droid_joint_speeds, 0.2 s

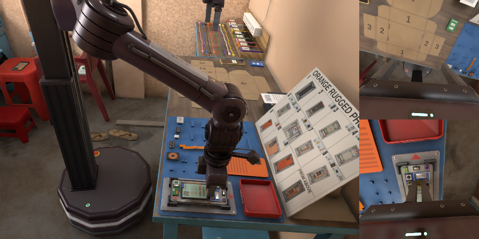R joints 58 78 -87 69 -62 4 93, 387 -585 36, 0 0 -100, -19 -98 0, 9. L joints 118 9 -111 82 -78 30 161, 511 18 315, 0 0 -100, 0 -100 0, 110. Torso joints 798. Base. Camera 200 -1003 607, 16 78 -60, 99 -16 6

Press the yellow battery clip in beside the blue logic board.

[0.00, -0.01, 0.00, -0.03, 0.00, 0.01, -0.01, 0.95, 0.00, -0.02, 0.00, -0.02, 0.00, 0.01, -0.01, 0.00, -0.001, 0.000, 0.000, 0.00]
